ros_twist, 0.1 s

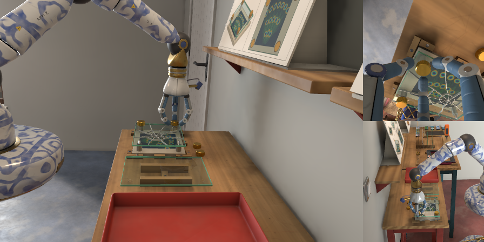R 547 235 55, 0 0 -100, -5 -100 0, 34, tips 0 -25 146, 22 12 146, -22 12 146. Base. Camera 462 -717 342, 11 95 -29, 99 -10 6

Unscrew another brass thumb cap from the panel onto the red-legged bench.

twist: {linear: {x: 0.000, y: 0.000, z: 0.000}, angular: {x: -0.02, y: -0.08, z: -2.18}}
gripper: {position: 0.034}
thumb: {thumb_x: 0.000, thumb_y: 0.000, thumb_z: 0.000}
index: {index_x: 0.000, index_y: 0.000, index_z: 0.000}
middle: {middle_x: 0.000, middle_y: 0.000, middle_z: 0.000}
cmd_vel: {linear: {x: 0.000, y: 0.000}, angular: {z: 0.00}}
